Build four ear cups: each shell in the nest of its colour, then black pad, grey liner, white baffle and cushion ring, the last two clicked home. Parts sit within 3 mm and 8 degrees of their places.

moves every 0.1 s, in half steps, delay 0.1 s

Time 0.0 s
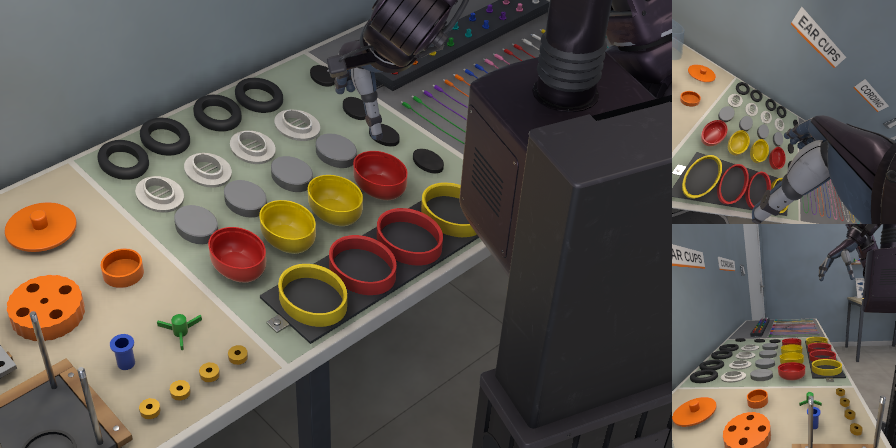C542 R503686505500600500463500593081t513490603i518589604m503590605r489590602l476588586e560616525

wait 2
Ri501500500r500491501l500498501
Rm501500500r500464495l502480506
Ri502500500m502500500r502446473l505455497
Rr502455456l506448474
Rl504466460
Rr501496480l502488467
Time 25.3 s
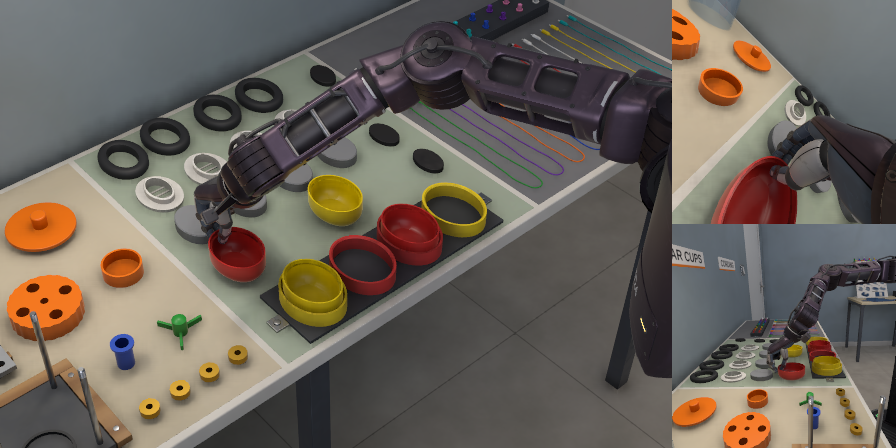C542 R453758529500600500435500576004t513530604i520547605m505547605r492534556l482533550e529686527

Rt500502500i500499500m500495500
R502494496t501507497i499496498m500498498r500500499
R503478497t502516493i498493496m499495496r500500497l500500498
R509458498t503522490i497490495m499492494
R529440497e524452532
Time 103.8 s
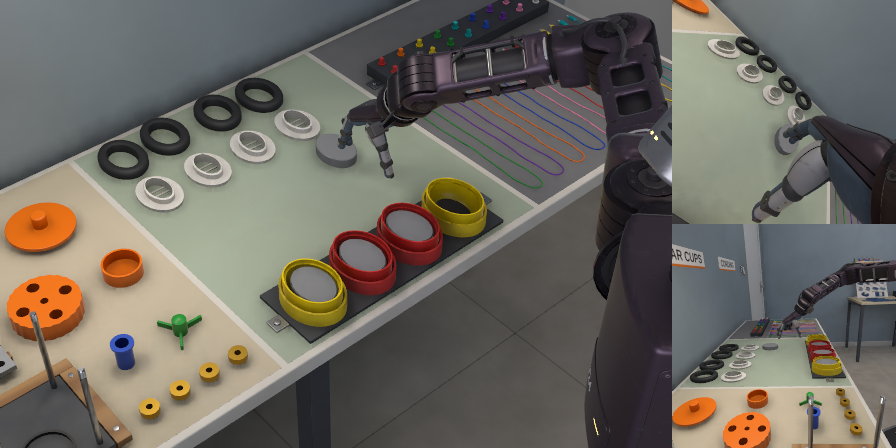C542 R506750564500600499436501576081t513490603i520589604m506589605r492534555l482532550e585684529

R463506571
R473506552
R486504527
hold
hold
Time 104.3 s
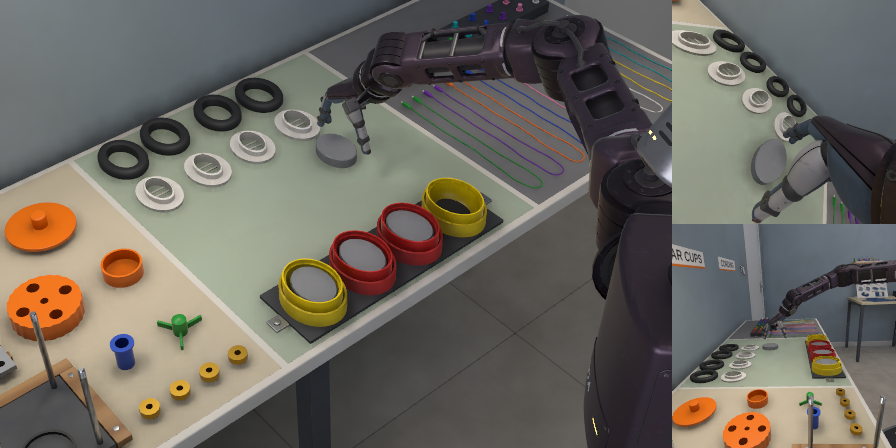C542 R499751578500600500436501577081t513490603i520589604m506589605r492534555l482532550e570685529

hold
hold
R500498497500498500500
R498500501
R489510512
R480520522
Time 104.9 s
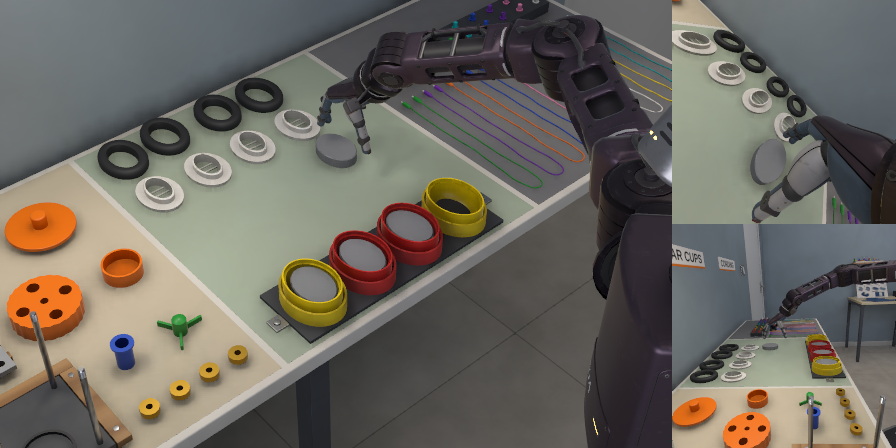C542 R499751579500600500435500576081t513490603i520589604m506589605r492534555l482532550e568685529

R478530524
R481534518
R489534509
R497530503t500509501i500493501m500494500
R500522497t500516501i500486501m500488500e482504494
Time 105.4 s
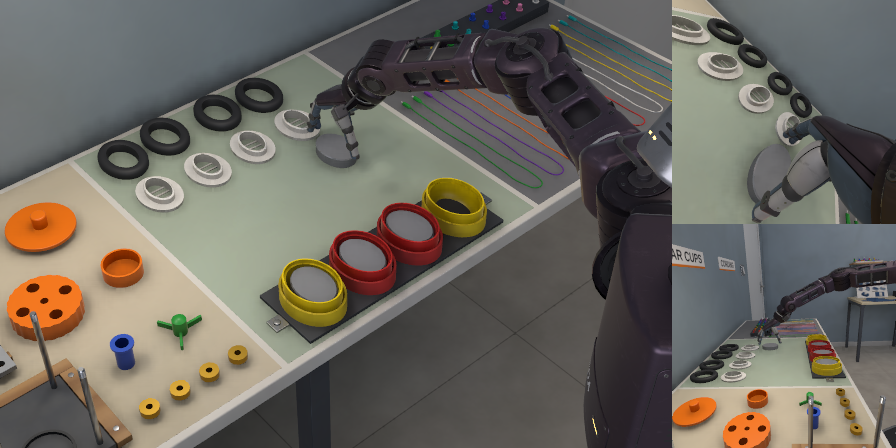C542 R494759584500600499435501576081t513490603i520589604m506589605r492534555l482532550e558690527

R502514496i500487501m500488500e487502498
Rt500506500i500495500m500497500
Rt500503501i500501500m500500501r500500499
Rr500500498l500501498
Rm500499500
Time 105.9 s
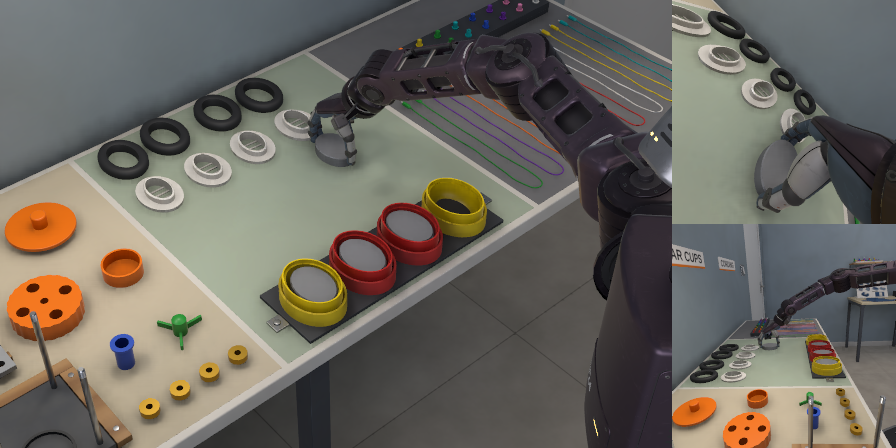C542 R494762584500600500435500576071t513498604i520581605m505583606r492534555l482533550e556690526

Rt500505501i499497501m500496500r500500498
Rr500501498l501500499
hold
Ri500498500m500497500
hold
R502498496
R503498495
hold
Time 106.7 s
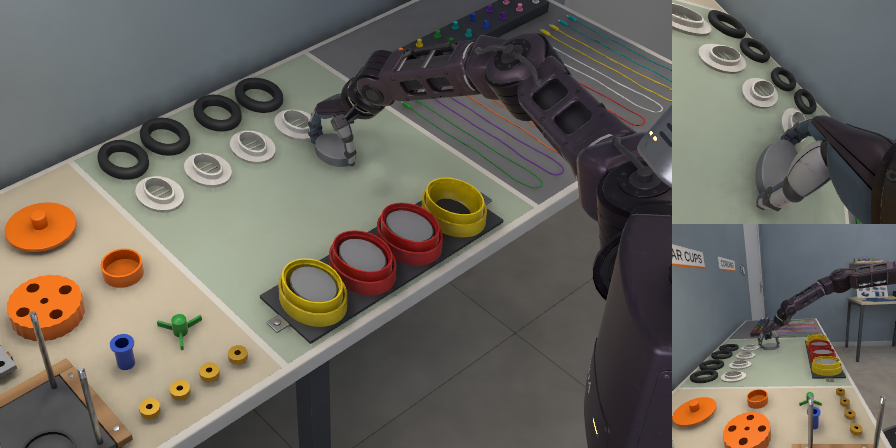C542 R495762583500600500435500576069t513500605i520580605m505582605r492534552l482533547e557690527

hold
R500498497
hold
R503488495
R506470492
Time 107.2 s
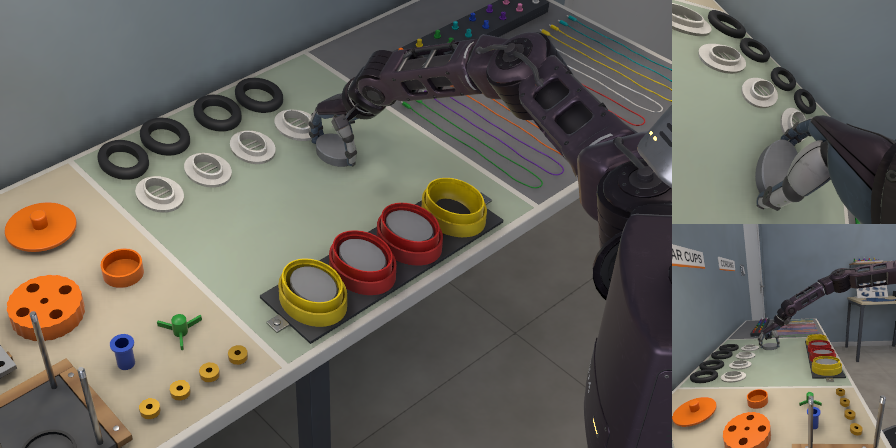C542 R495762583500600500435500576068t513500605i520580605m505582605r492534552l482533547e558689527

R522456479500502500500
R541450462
R561454446
R572460436500502500500
R575470431
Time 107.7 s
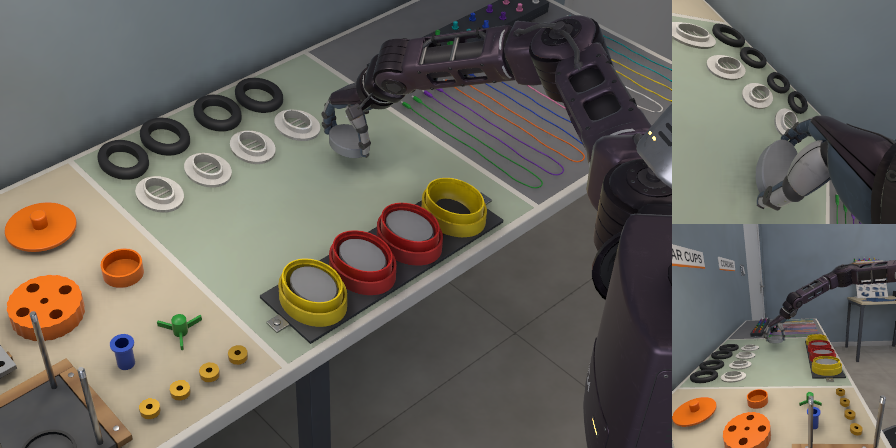C542 R504752576500600500436500577068t513500605i520580605m505582605r492534552l482533547e579685529

R577478430500502500500
R578484428
R580488430
R581494429497502500500
R581498429e585502465
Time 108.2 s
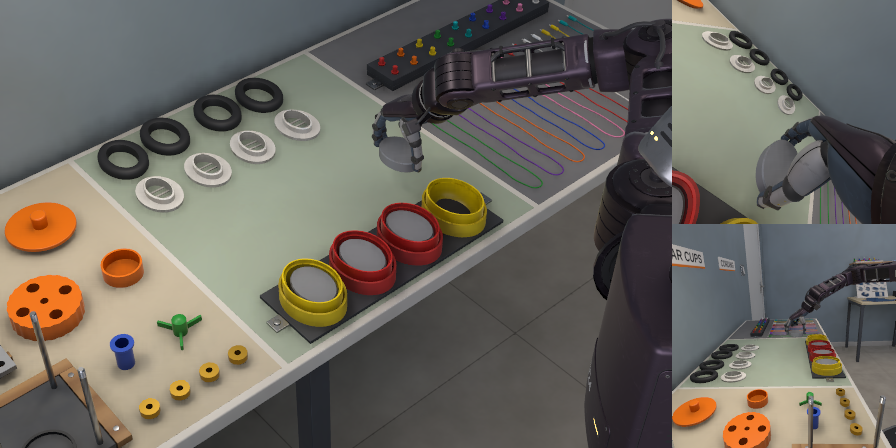C542 R521747560500600501437499578068t513500605i520580605m505581605r492534552l482533547e600684526

R571502435e577504464
R555504448499500498500e558504469
R534506466
R516504484
hold
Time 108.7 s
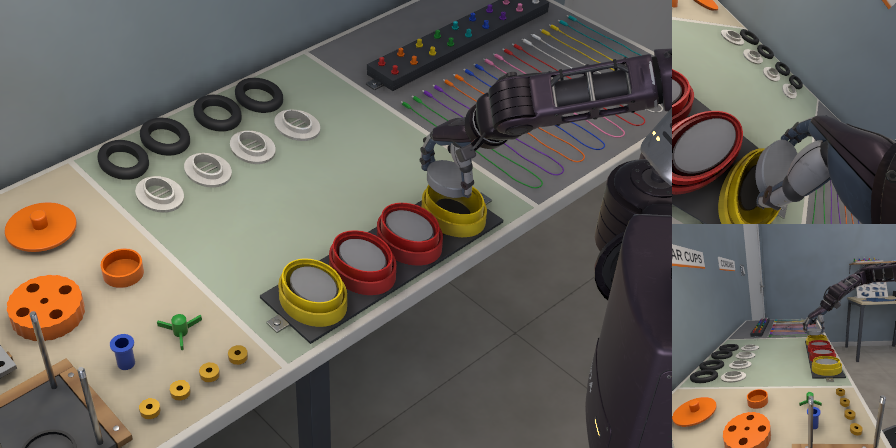C542 R537747547499600501438499578068t513500605i520580605m505581605r492534552l482533547e616685518

hold
hold
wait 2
R497500500
hold
hold
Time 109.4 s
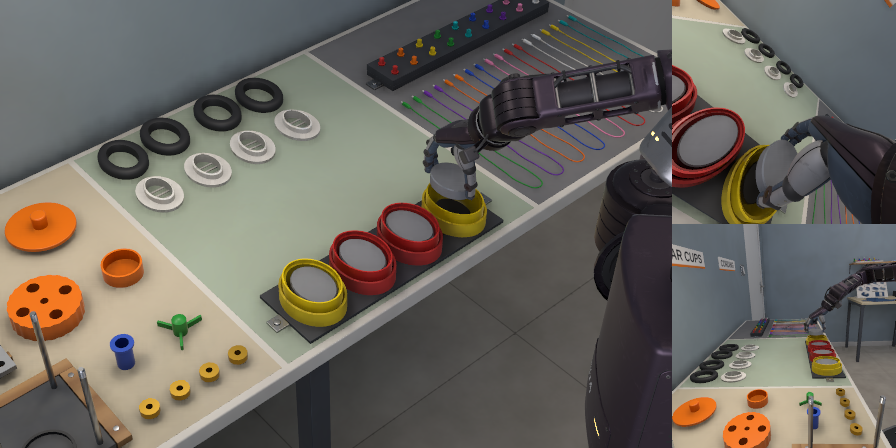C542 R537748547500600500438500578068t513500605i520580605m505581605r492534552l482533547e617685518

R497500497
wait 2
R504508492500502500500
R508514485
R508518488500502500500
R503518495t500502500
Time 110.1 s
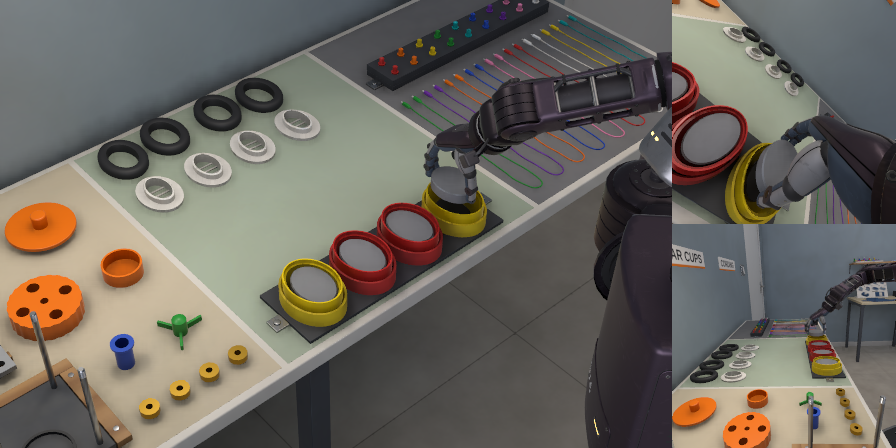C542 R538750545500600500438500579068t513500605i520580605m505581605r492534552l482533547e617685517

R499514498t500501500i500499500m500499500
R499510498t500499500i500501500m500501500
Rt500497500i500504500m500504500
R499498498t500495500i500506500m500506500
R497484497t500493499i500507499m500507500r500500502l500500501
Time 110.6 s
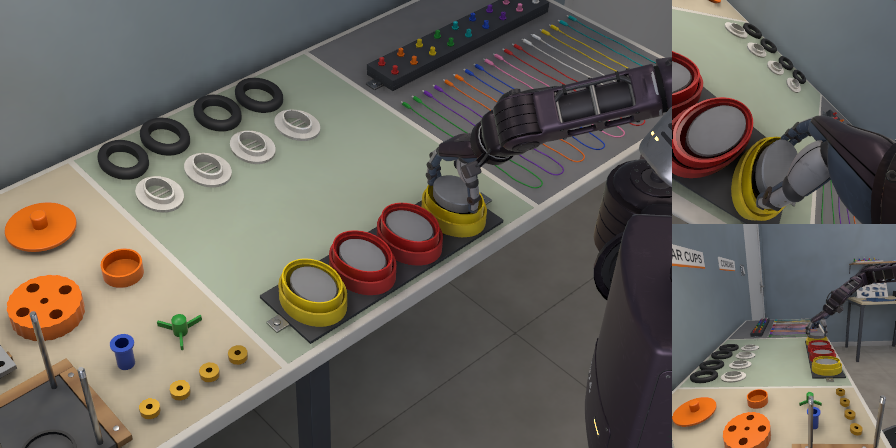C542 R539752545500600500439500579072t512498605i520582605m505583606r492534552l482533547e617686517

R497474497t500494499
R499478498t500496499m500502500
Rr500500502l500500501
Rl500500501
Rt500499500l500500501
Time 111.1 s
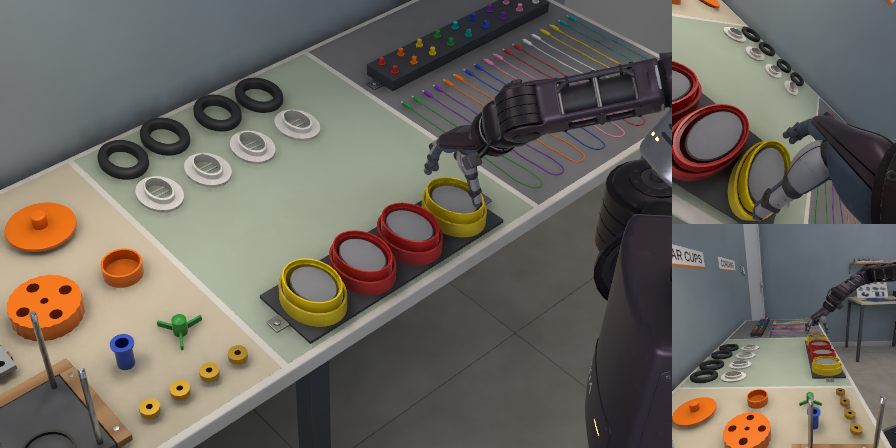C542 R539749545500600500439500579081t512491604i520588604m505589606r492534554l482533549e618685517

hold
R489496509t500505501i500492501m500496500l500499501
R473490530
R454490554m500496500
R441494573500498500500i500498500m500496500
R434498582502496499500m500496500
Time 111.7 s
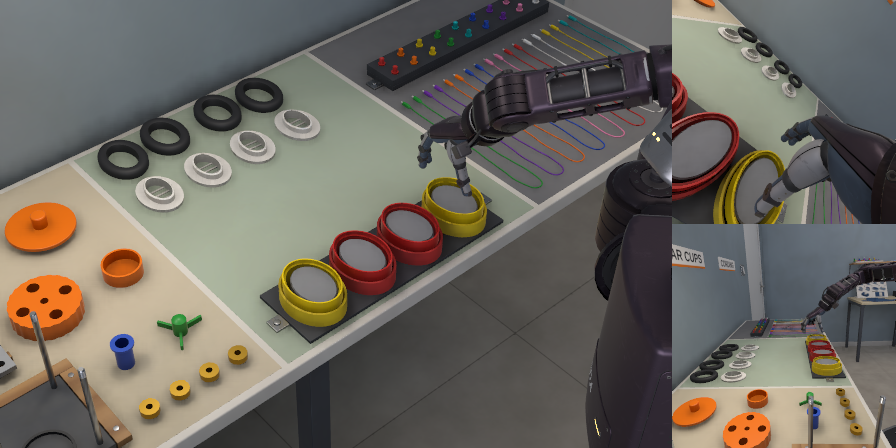C542 R533747553500600500439500579075t512495605i520580605m505585606r492534555l482532550e609684522

R430500585t500497500m500496500
R433504585503496500500t500499500i500498500m500499500
R432508587t500501500r500500498l500501498
R437512580501498502500t500503500i500501500m500499500r500499500l501500500
R446514569500498500500t500503500i500501500
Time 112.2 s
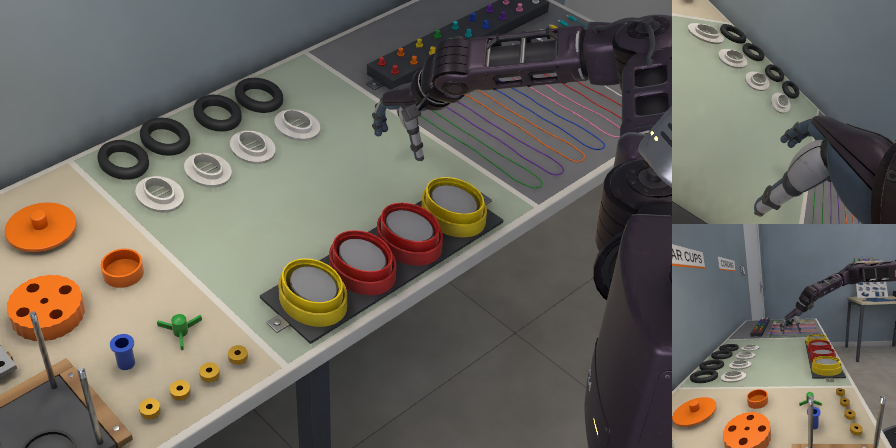C542 R518748572500600500436500577072t513495605i520578605m505581606r492534555l482533550e592684528

R463512549t500501500i500499500r500500501l500500501
R481506524t500502501m500498500r500501499l500501499
R494500505503500500500t500501500i500499500m500499500r500501500l500501500
R502498499t500503500m500499500r500500499l500500499
Rm500499500r500500498l500500499
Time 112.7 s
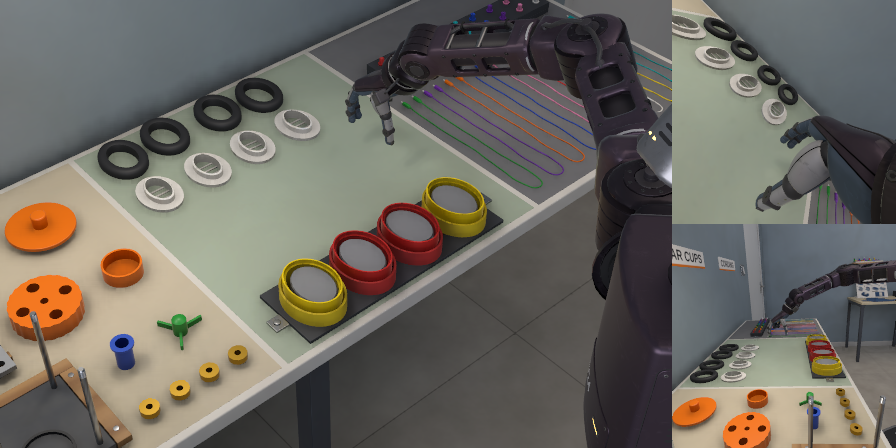C542 R509751583500600500435501576067t513499605i520578605m505579606r492534555l482533549e577685529

Ri500499500l500500498
Rt500499499i500501500m500501500r500500501l500500501
Rm500501500
R502498496i500502500
Rt500499500r500500501
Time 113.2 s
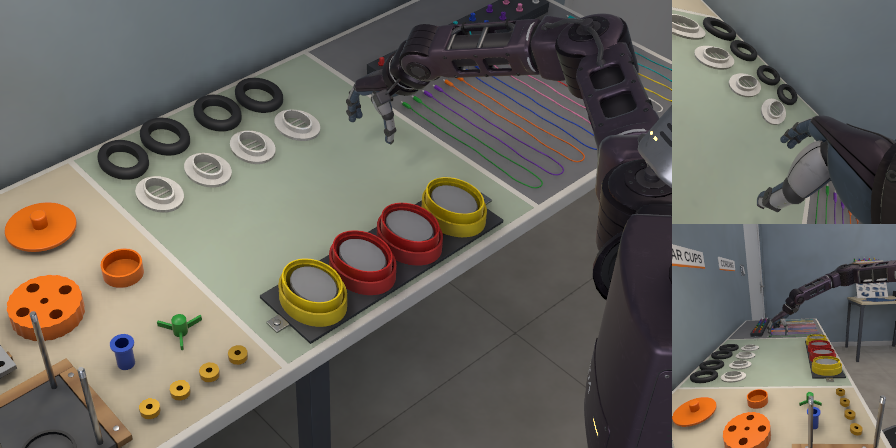C542 R510751583500600500435500576067t513500604i520579605m505580606r492534555l482533550e578685529

hold
hold
B504498500
B515493500
R496500498 B529486500
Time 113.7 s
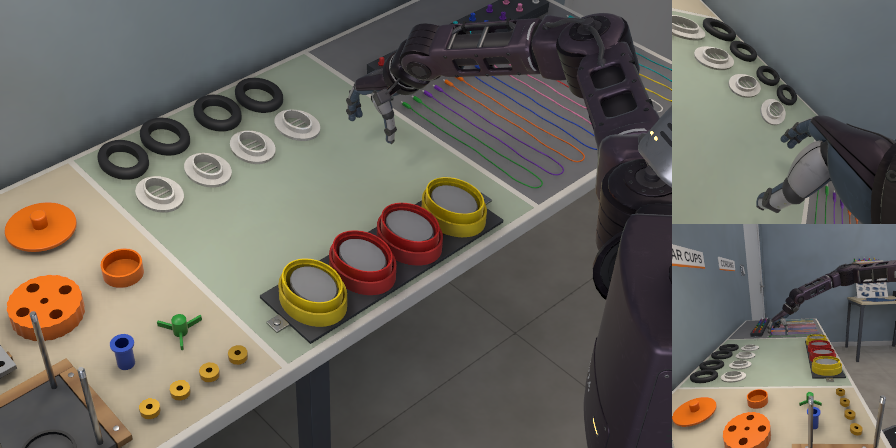C542 R508750584500600500435500576068t513499604i520580605m505580606r492534555l482533550e575685531

B540481500
B545478501
B543479501
B535483500
B522490500
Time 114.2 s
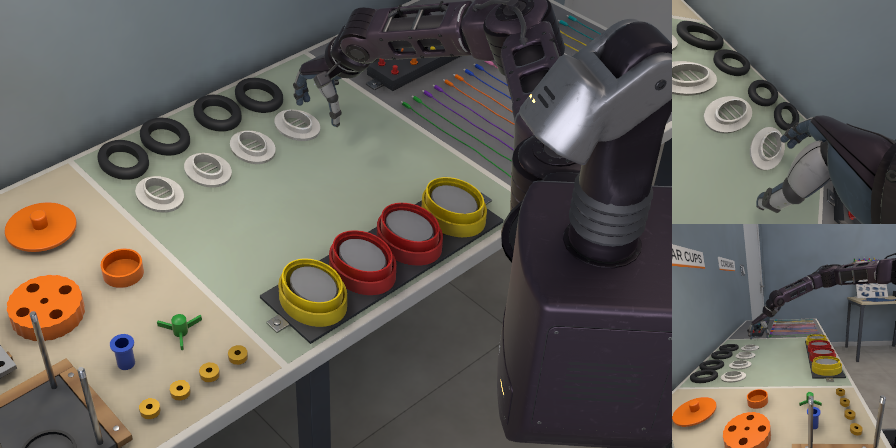C542 R485752597501600500435501576068t513499605i520580605m505580606r492534555l482533550e554685543

hold
hold
hold
hold
hold
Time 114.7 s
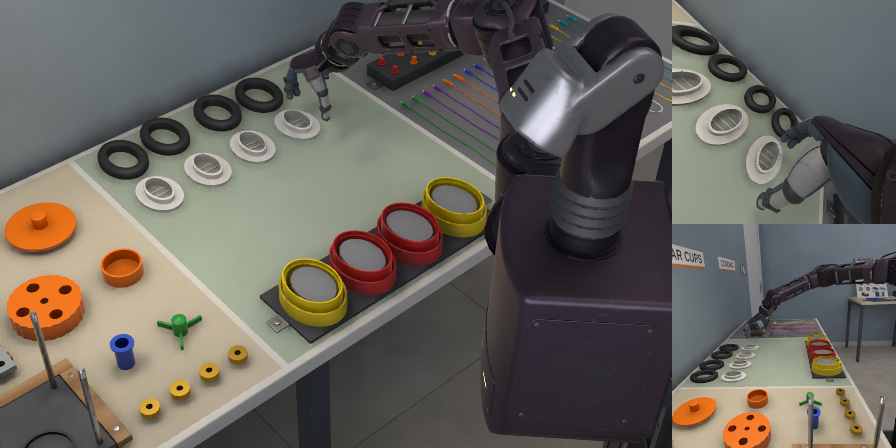C542 R485750597500600500435500576068t513499605i520580605m505580606r492534555l482533550e552685544

hold
hold
hold
R489510512
R477522525
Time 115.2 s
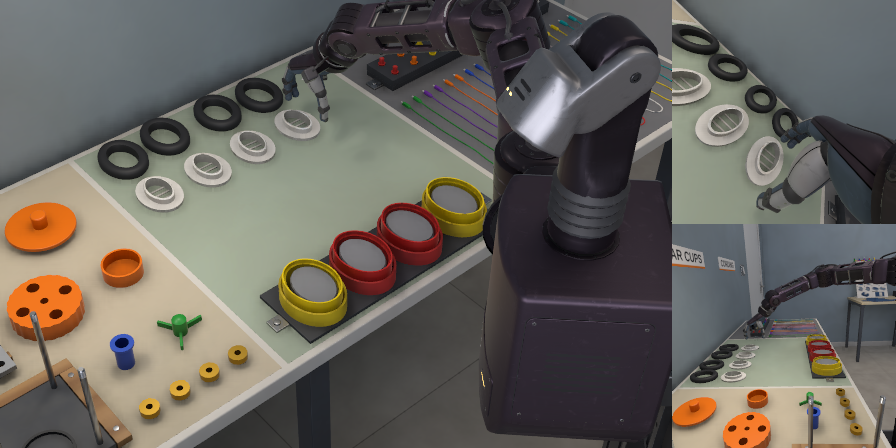C542 R484751598500600500435500576068t513499605i520580605m505580606r492534555l482533550e552685544

R474532528
R480536520
R491534508
R498530501t500505500i500496500m500495500
R500524497
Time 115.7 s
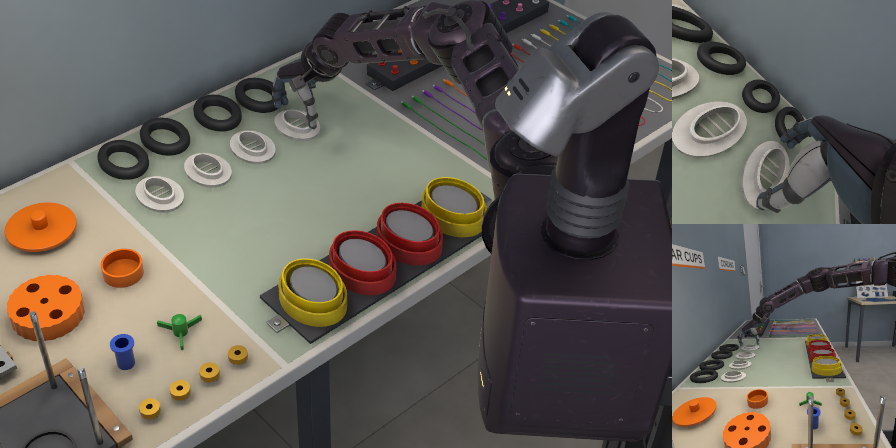C542 R479759603500600500435500576068t513499605i520580605m505580606r492534555l482533550e540688543

R500516497t500505500i500496500
R500506497t500505500i500496500m500495500
Rt499500500i500496500
Ri500496500
Rt500505500i500499500m500498500
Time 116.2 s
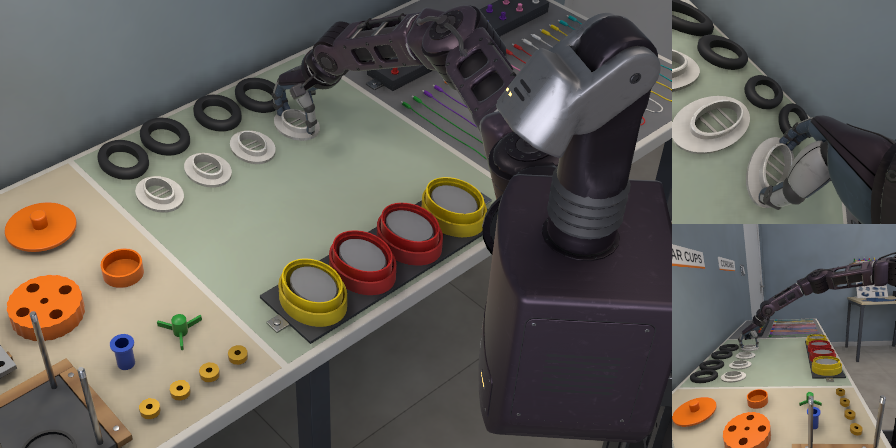C542 R479762603500600500435500576059t512503604i520573605m505574605r492534555l482533550e537690543

Rt501511500i500498500m500497500r500500498l500500498
Rt501515500i500497500m500495500l501500498
Ri500496500r500500497
R503492495i499494500m500493499l501501498
R507474489500500500500i499493500m500492499r500500498l500500498
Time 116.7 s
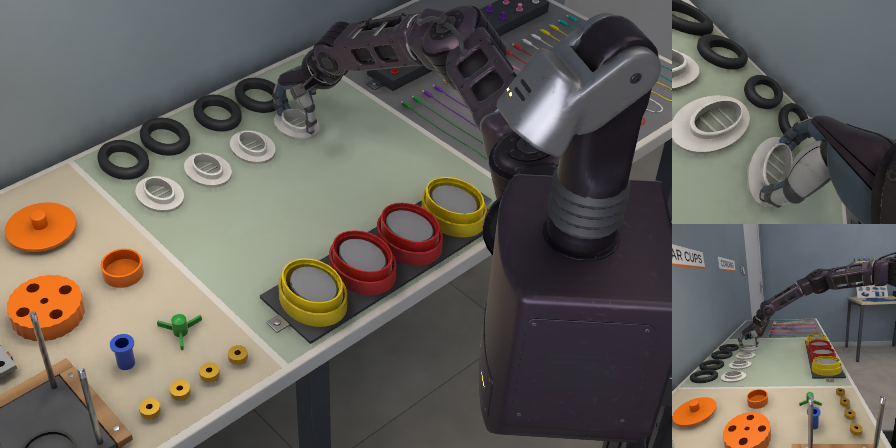C542 R479762603500600500435500576056t513506605i520574605m506574605r492534553l483533548e538689543

R522456476r500500498l500500498
R543446455r500500498l500500498
R562450437
R573458428t501513499r500500498l500500498
R577468424
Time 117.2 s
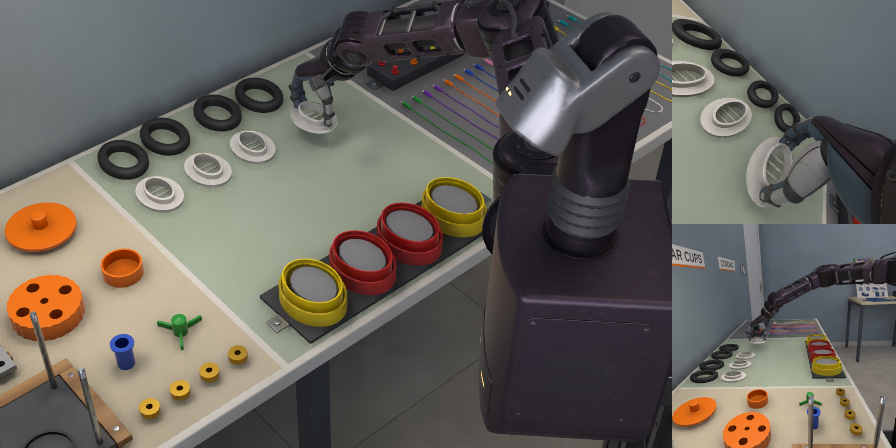C542 R490751593500600501435499576056t513505605i520573605m506574605r492534550l482534545e561684543

R579474423e609492474
R579480420497498500500m500494499r499501498l500501499e603496470
R579484420e600496463
R579488423e590494458
R580490422e589494451
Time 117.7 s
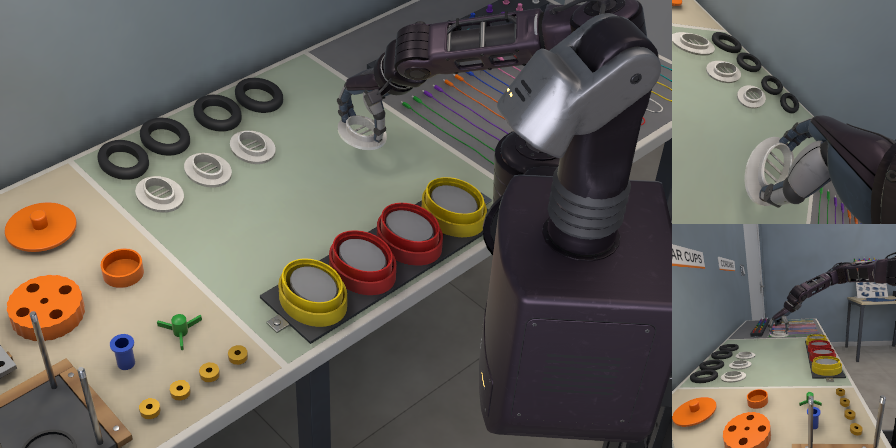C542 R508746576499600501435499576055t513506605i520573605m505573605r491535548l482534543e582682537

R580494422
R579496420499498498500
R579498420
R580500422
R571504429
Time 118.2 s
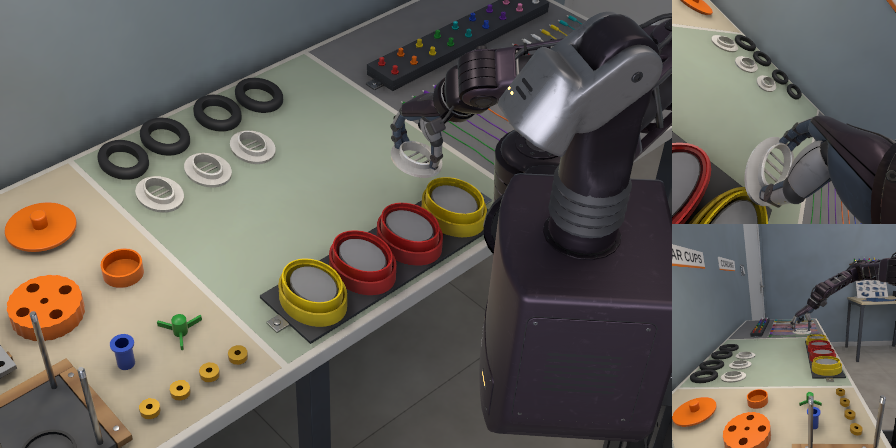C542 R528745557499600501434499575055t513506605i520574605m505573605r491535547l482534543e604680523

R553504445e538476449
R533504464e521472469
R514502483
hold
R499500498
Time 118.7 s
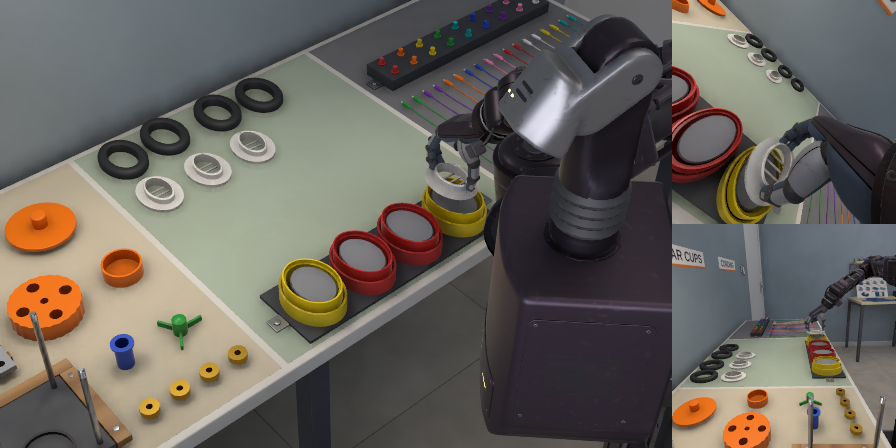C542 R538745547500600500434500575055t513506605i520574605m505573605r491535547l482534543e613675511

hold
hold
Rt499512499m500494500r500501499l500501499
hold
R497500500
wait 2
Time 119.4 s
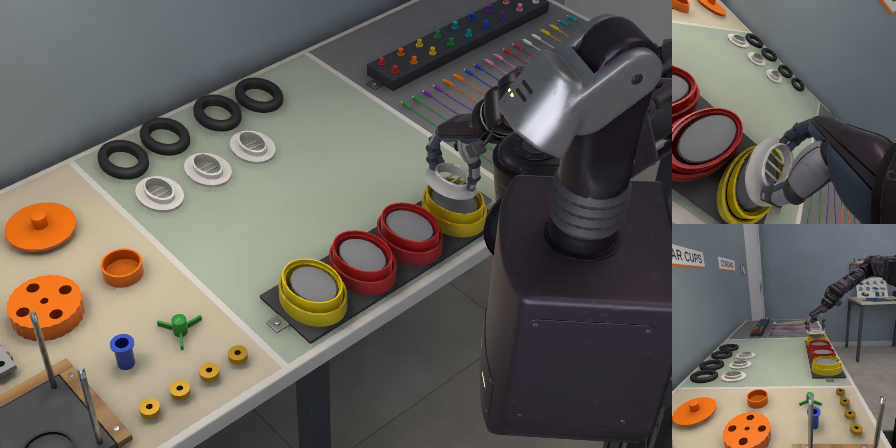C542 R538745547500600500434500575055t512506604i520573605m505573605r491536547l482535542e613675511

hold
R505512493500492500500e494488502
R509524489500486500500t502512500r500501500e491478505
R508528491500488500500e491486508
R502524496500494500500e491500511
R499518498e495500510
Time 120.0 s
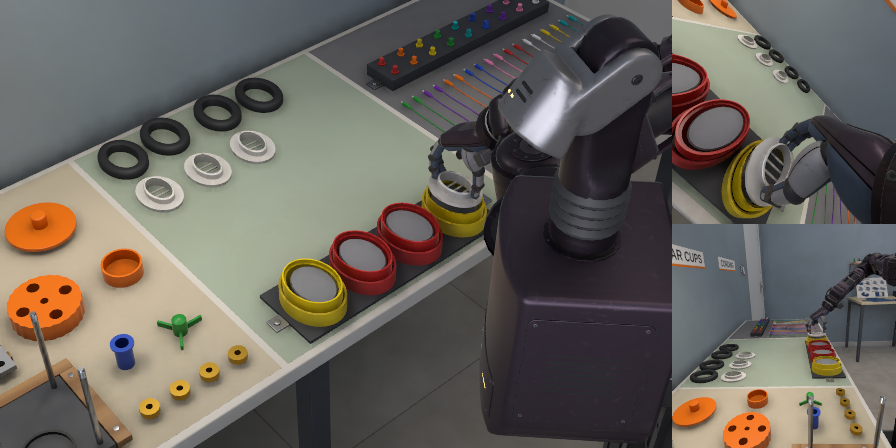C542 R540750546500600500429500571055t513506604i520573605m505573605r491536547l482535542e612673512

R499512498e494500508
R497506497
hold
hold
hold
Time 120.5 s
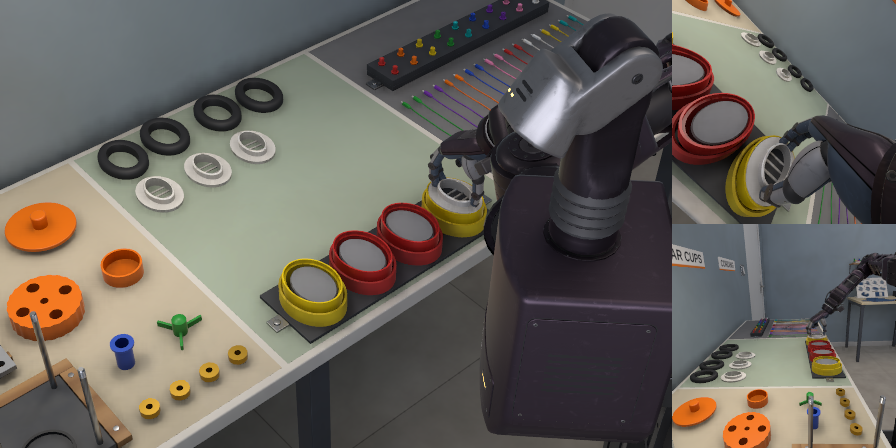C542 R540752546500600500429500570055t513506605i520573605m505573605r491536547l482535542e612673513

R499508498
R499514498t500513499e494504508
R499520498e493502511
R499524498e493504511
R500526500e494514508
Rt501510500i500496500m500496500e498516504
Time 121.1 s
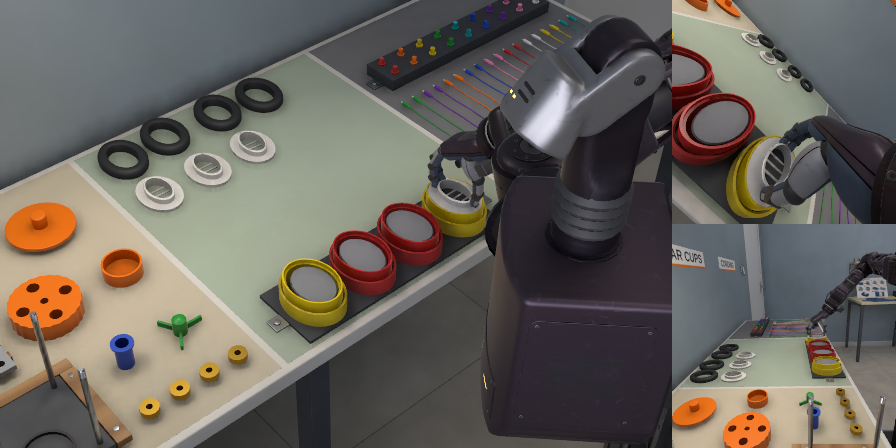C542 R539753546499600501429499570055t512505604i519573605m505573605r491536547l482535542e610671515

R502516499t500504500i500499500m500499500
R502508499t500499500i500501500m500501500
R500502500t500496500i500503500m500503500
R499496498i500504500m500504500
R499494498
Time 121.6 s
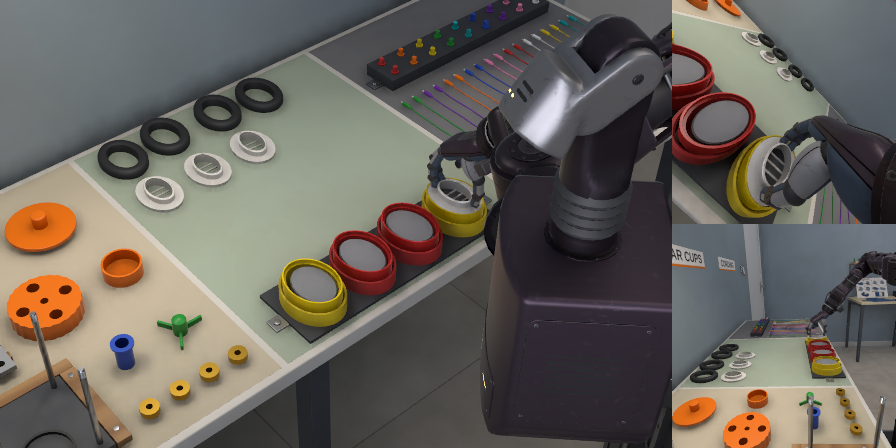C542 R540753546500600500429500570059t513503604i520575605m505574604r491536547l482535542e610670515

Rt500498500m500501500
Rt500499500i500499500r500500501l500499501
Rt500500501m500500501r500498505l500499503
Rr500499504l501498506
R491492502t500498500i500503500m500503500r500498506
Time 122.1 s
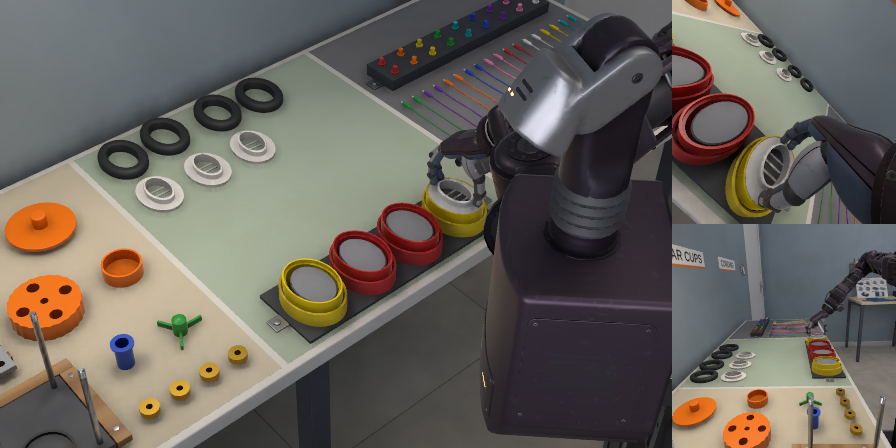C542 R540752546500600500429500570063t512501604i520576605m505577605r492535549l481534544e610670514

R479476510m500503500r500500503l500500502
R454468520l500500501
R428474535502502499500r500500502l500500501
R408486543500504500500l501499502
R402494549500504500500
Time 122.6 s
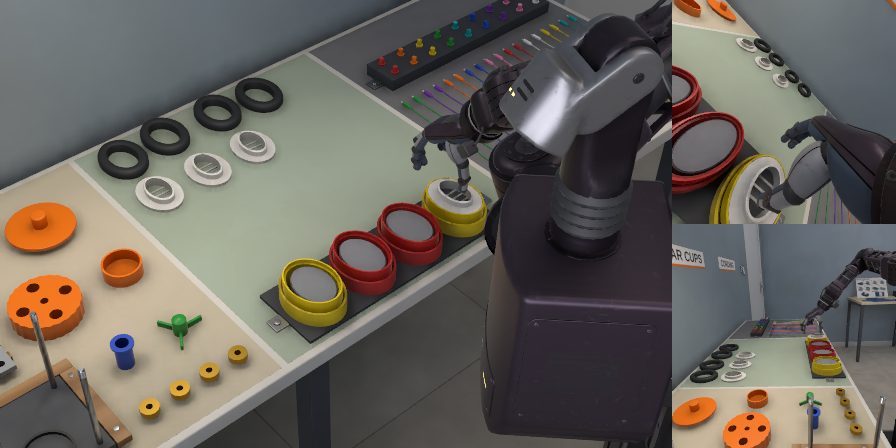C542 R532747550500600500429500570068t512499604i520579605m505580605r492535554l482533548e604667521

R402498549500504500500l500500501
R401498547502504499500e417532557
R401500547503504500500
R401502547501504502500
R402504549501504502500
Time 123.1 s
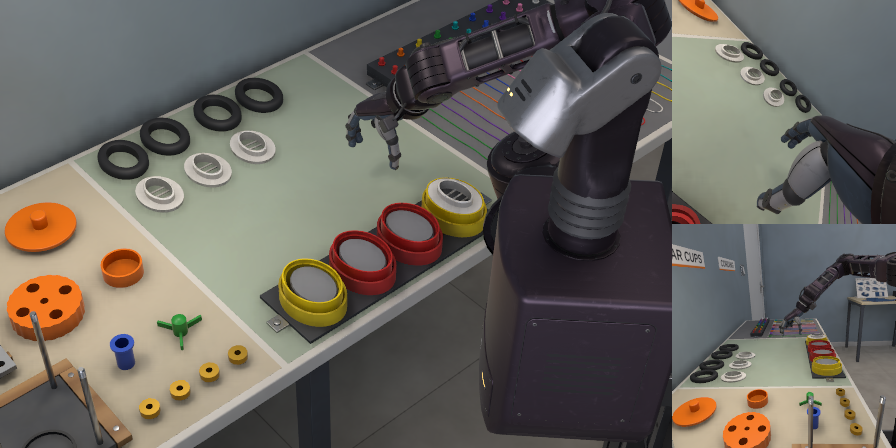C542 R505747564500600500432500573068t512499604i520579605m505580605r492534555l482533550e579674538

R402506549
R402508549503504500500
R405512549
R411514546501504502500
R423514539
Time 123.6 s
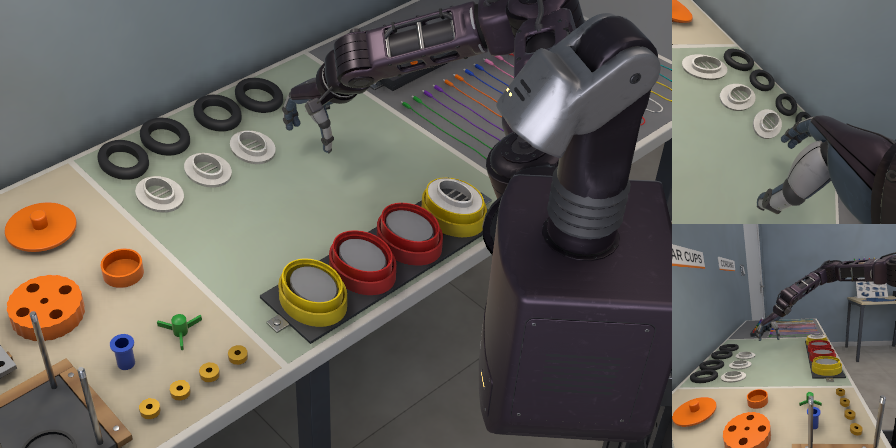C542 R481749577500600500434500575068t512499604i520579605m505580605r492534555l482533550e556682544

R447510527503502500500
R473504512
R494500502
hold
R502498499500500500500
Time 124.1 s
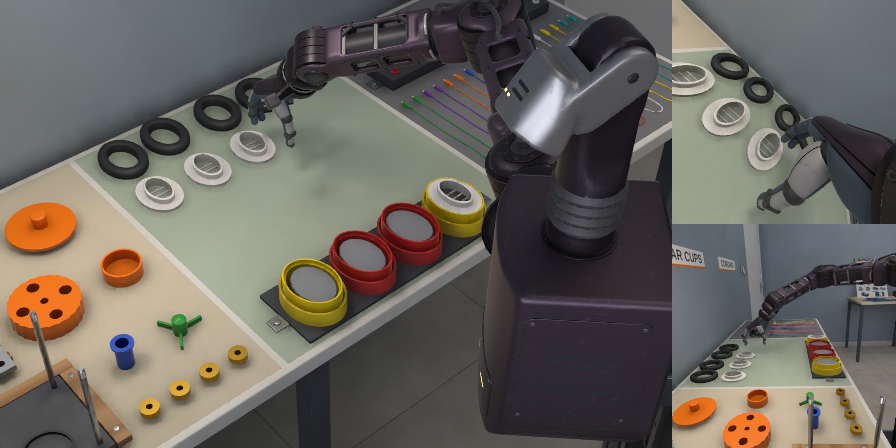C542 R471751581500600500435500576068t512499604i520579605m505580605r492534555l482533550e548685544

hold
hold
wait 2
R503500497
hold
R503498497
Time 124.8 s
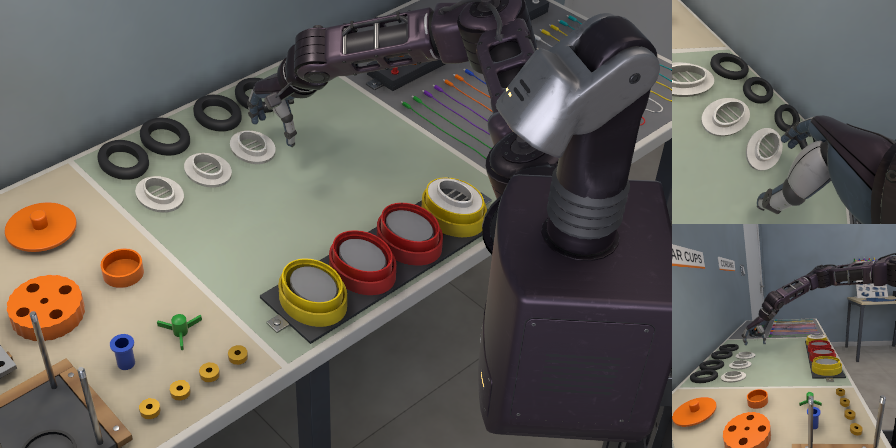C542 R471751581500600500435500576068t512499604i520579605m505580605r492534555l482533550e548685544

hold
hold
hold
B503503500
B513510500
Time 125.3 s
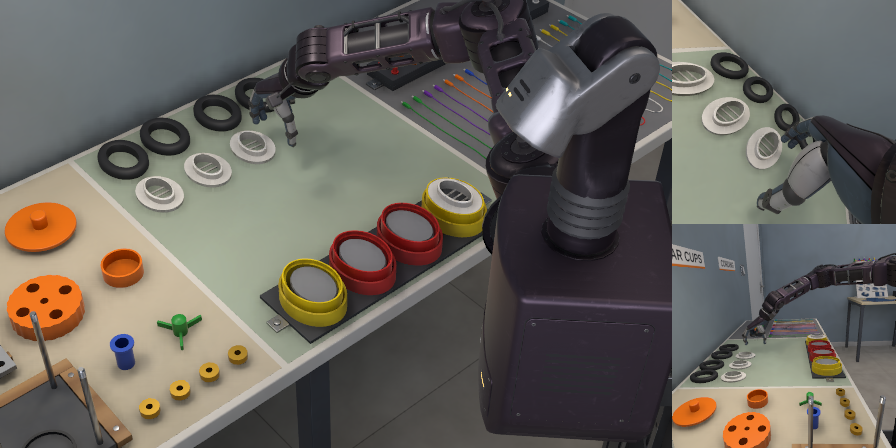C542 R472751581500600500435500576068t512499604i520579605m505580605r492534555l482533550e548685544

B527519500
B537525500
B539527500
B534525500
B523517500
